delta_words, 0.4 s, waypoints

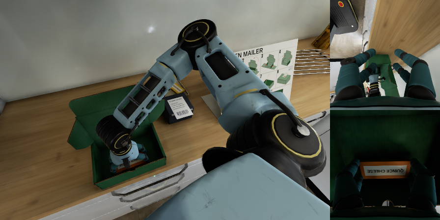R -128 537 205, -1 100 5, 94 -1 35, 106, tips 19 -61 132, 19 61 132, -19 62 132, -19 -61 132. L -410 398 36, 21 84 49, -66 -25 71, 39, tips 18 28 131, 19 -27 131, -19 -27 131, -19 27 131. Base. Head -44 50. Camera 568, 0 77 64, 100 0 0

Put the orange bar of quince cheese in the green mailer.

R down 14 near 1 tipaway 0 close 15t500511503i500482504m500481504r500518503 L right 0 tipaway 0 open 1t500499499i500500500m500500500r500500500 B500500500 E501500
